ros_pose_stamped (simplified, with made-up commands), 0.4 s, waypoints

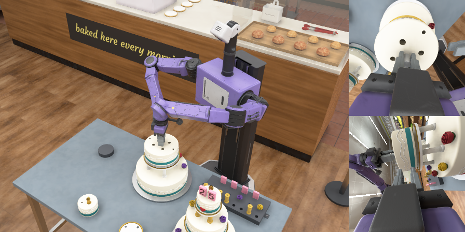R 462 -42 941, 52 85 0, 0 0 -100, 22. L 556 80 990, 0 0 -100, -77 -64 0, 19. Base. Camera 1330 1168 2202, -48 -62 -62, -79 61 1
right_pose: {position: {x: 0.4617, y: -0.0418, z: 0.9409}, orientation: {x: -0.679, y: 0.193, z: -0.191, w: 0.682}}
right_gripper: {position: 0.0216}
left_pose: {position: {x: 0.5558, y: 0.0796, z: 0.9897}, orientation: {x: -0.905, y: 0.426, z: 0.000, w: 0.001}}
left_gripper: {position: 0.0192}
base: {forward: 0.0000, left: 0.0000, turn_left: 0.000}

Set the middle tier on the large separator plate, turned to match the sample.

right_pose: {position: {x: 0.4615, y: -0.0415, z: 0.9410}, orientation: {x: -0.679, y: 0.193, z: -0.192, w: 0.682}}
left_pose: {position: {x: 0.5550, y: 0.0802, z: 0.9778}, orientation: {x: -0.907, y: 0.421, z: 0.000, w: 0.000}}
left_gripper: {position: 0.0000}
